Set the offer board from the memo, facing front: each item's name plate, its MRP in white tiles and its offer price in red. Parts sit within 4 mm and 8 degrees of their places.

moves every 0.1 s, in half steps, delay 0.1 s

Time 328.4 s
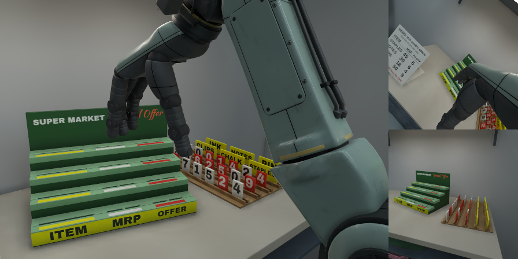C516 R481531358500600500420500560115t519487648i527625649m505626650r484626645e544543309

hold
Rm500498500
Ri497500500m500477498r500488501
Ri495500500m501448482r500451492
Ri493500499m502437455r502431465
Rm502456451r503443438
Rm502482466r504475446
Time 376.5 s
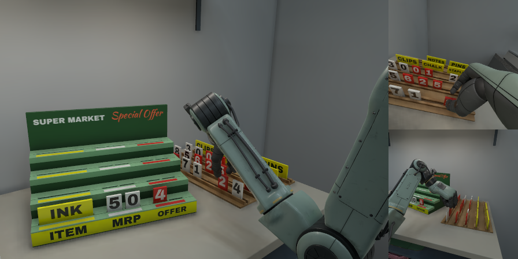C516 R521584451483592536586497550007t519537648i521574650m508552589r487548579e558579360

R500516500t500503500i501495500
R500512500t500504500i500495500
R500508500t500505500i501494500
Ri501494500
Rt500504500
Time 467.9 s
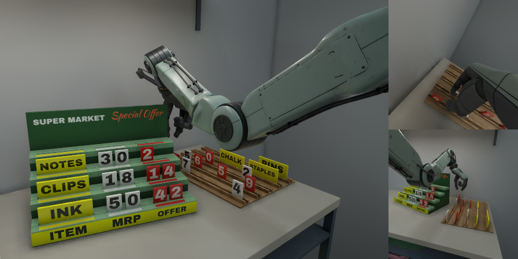C516 R481572499481598501574514566010t520536648i521577650m508552589r486548580e522538410

R482532521496516502500
R487536513498512502500
R491530507498506502500
R498514502
hold
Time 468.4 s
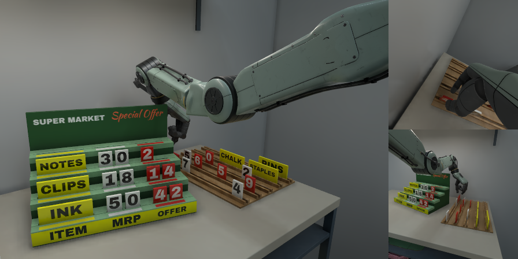C516 R476581504480598499581518555010t520536648i521577650m508552589r486548580e518526416

hold
hold
R500510500t500502500i500499500
R500520502t500504500i500497500
R502522502
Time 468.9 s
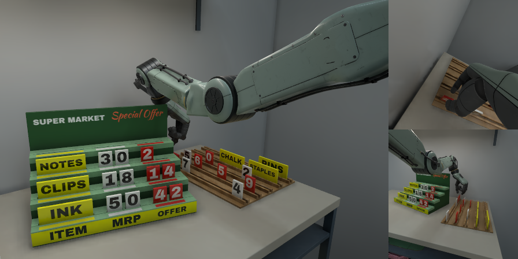C516 R476582504480598499581518555010t520536648i521577650m508552589r486548580e518527416

R502520502t500503500i500497500
R504518502t499503500i500497500
R504512504t499503500
R504508504t500503500i501497500
Rt500503500i500497500
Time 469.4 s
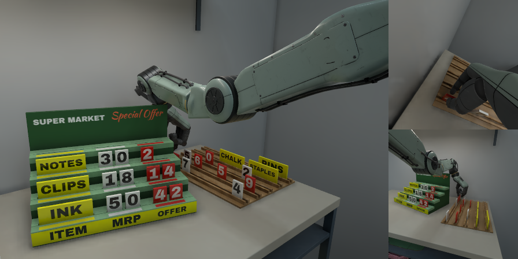C516 R477587505480598499581518555002t519541648i521572650m508552589r486548580e518527416

Rt500503500
Rt500503500i500497500
Rt500504500i500497500
R500498500t500504500i500497500
R500484498t500500499i500500499
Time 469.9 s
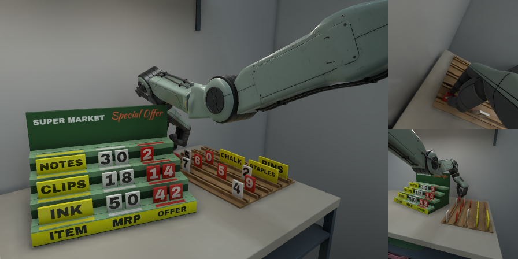C516 R477588505480598499581518555000t519545649i522568650m508552589r486548580e519526417

R500464496502496500500t501505498i501495498m500500499r500500498
R501448490504486498500t501511496i502489496m500500496r500500496
R501438484504476498500t501514495i502486495
R506442478504472496500m500500496r500500496
R512450473504470496500m500500496r500500497
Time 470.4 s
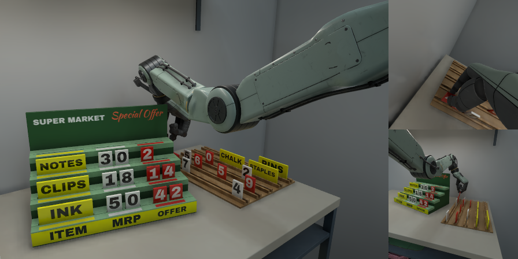C516 R477577503480598499575516564000t519547648i522567649m508553586r486548576e520532414

R516456467504470496500m500500496r500500497
R523458462506468496500m500500496r500501497
R527460454506468496500m500500496r500501497
R530460448506466496500r500501497
R528458442506464496500t502512496m500500497r500501497
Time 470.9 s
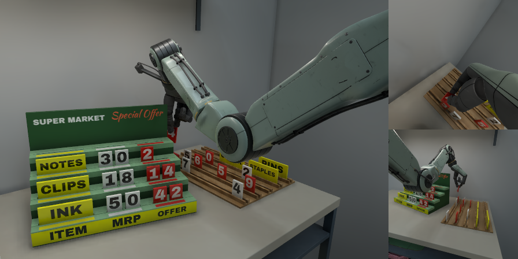C516 R483564493484599500554509584000t519547648i522567649m508553580r486549571e526546405

R523460437508466497500
R513462435508466497500m500501497r500501498
R503466430508464497500
R495472429508464499500
R489482429508464501500
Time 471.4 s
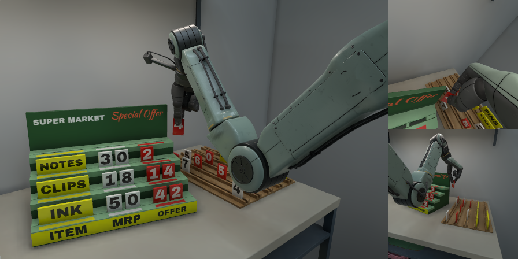C516 R487553476486599504523499597000t519547648i522567649m508554576r486551568e532557396

R481492430508464501500
R473506434508466501500
R470520442508466501500
R470536448508466503500
R473544458506472502500
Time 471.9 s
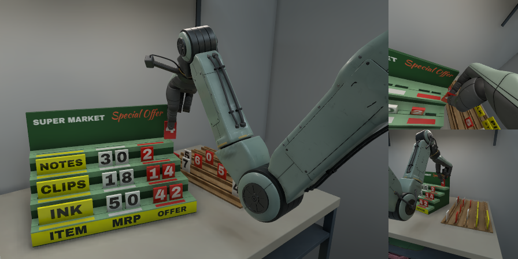C516 R482552457484598508490490599000t519547648i522567649m508554576r486551568e536566384

R484544475504484502500
R493534489502492502500
R498518498
hold
R500500500
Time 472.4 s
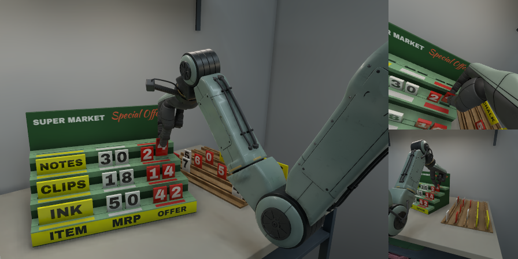C516 R478562451481598509475486596000t519547648i522567649m508554576r486551568e543572375

hold
R500500498498498500500
R500502496496494496500
R500502496494494494500
R498504498
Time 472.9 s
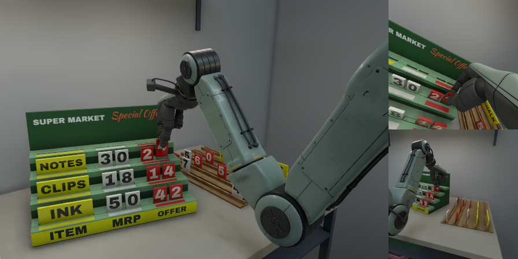C516 R478562450483598507473489596000t519547648i522567649m508554576r486551568e543572376

R498508500
R500510500
R502510500
R500510500
R500512500
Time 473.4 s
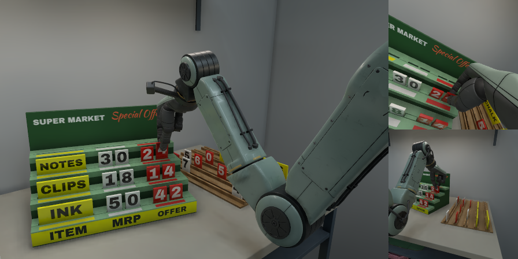C516 R478564450484598506472490595000t519547648i522567649m508554576r486551568e543572376

R500512500
R500510500
hold
hold
R500500498506500502500t502511496i502489496r500501500
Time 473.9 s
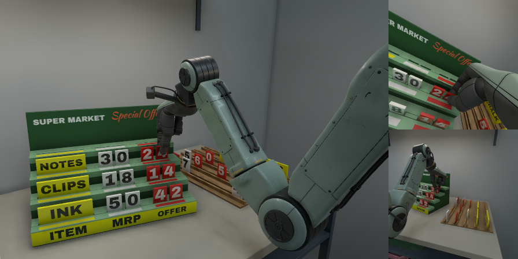C516 R478567450484598506472490595000t520547648i522567649m508554576r486551568e544573375

R500500498514500505500t501505499i501495499
R502500496516500507500t500499500i500501500r500499500
R502500496514500507500r500499500
R502498498510500505500t500499500
R500494500506500502500i500501500
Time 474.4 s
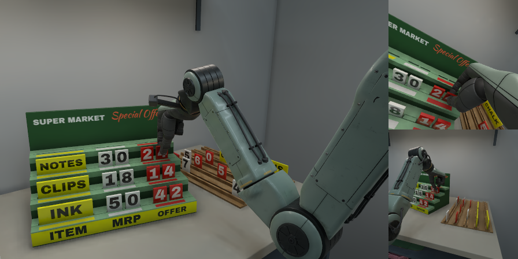C516 R478566450479596516473478594000t519545648i522568650m508554576r486550568e548575369

R500488498t500498500i499502500
R502480500t500493500i499506500m500500502r500500502
R512474503500506500500t500492500i499507500r500499506
R524476508498512502500t500493500m500499508r501497507
R539490513496520502500m500499505r500498508
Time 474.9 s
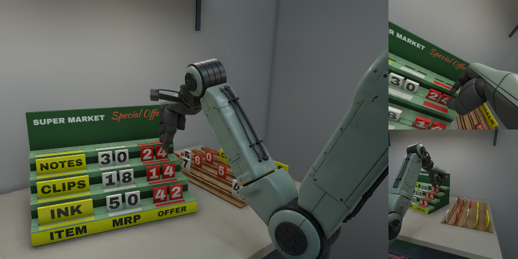C516 R480562450478596519476476594007t519538648i521575650m508554578r486549572e548575370

R557506518496528500500m500499508r500500506
R569518519496534502500t500499501m500500506
R573520521494536502500m500500506
R573522521494536502500r500500501
R573520523496536502500
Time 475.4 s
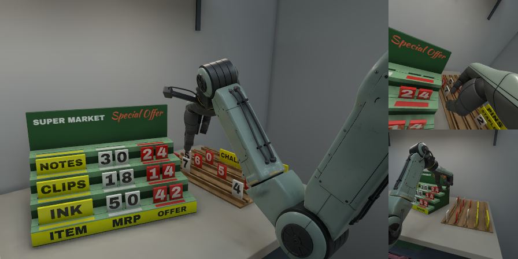C516 R497564456482596520505481598010t519535649i521577650m508552589r486549579e551576369

R573518521496536502500
R573516521496536502500
R573516521496536504500
R571518521496536504500
R571518521496538502500
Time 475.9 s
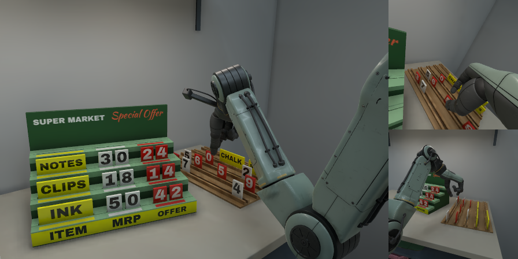C516 R517569462485597521538486591010t519535649i521577650m508552589r486549579e555577369

R573518523498538502500
R573516523498536504500
R571516521498536504500
R571512521498536504500
R571512521498536504500
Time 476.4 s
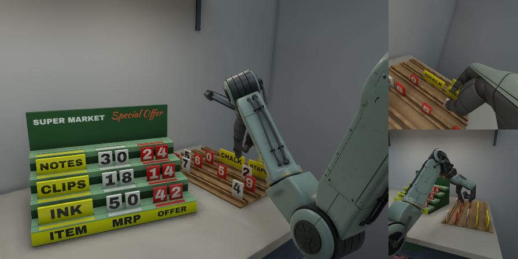C516 R538574468489597523568491572010t519535649i521577650m508552589r486549579e558577371

R567514521500534504500
R559518516500530504500
R541526511500522502500
R524530508500512500500
R510520503500506500500
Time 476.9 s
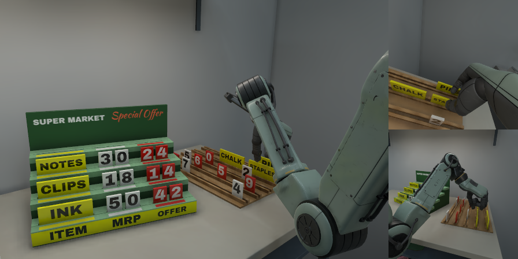C516 R553580473491596525585495552010t519535649i521577650m508552589r486549579e561576374

hold
hold
R500510500t501503500
R500520500500500498500t500506500i500497501
R500522500t500506500
